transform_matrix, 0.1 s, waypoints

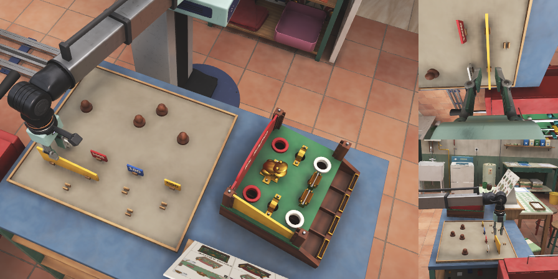R -89 -824 121, 0 0 -100, -1 -100 0, 28. Base. Camera 468 -1203 1147, -16 48 -86, 93 37 4
matrix: 1.000 -0.008 0.003 -0.089 -0.008 -1.000 -0.002 -0.824 0.003 0.002 -1.000 0.121; gripper: 0.028
base: 0.000 0.000 0.000

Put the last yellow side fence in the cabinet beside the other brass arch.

matrix: 1.000 -0.006 -0.002 -0.108 -0.006 -1.000 -0.004 -0.825 -0.002 0.004 -1.000 0.117
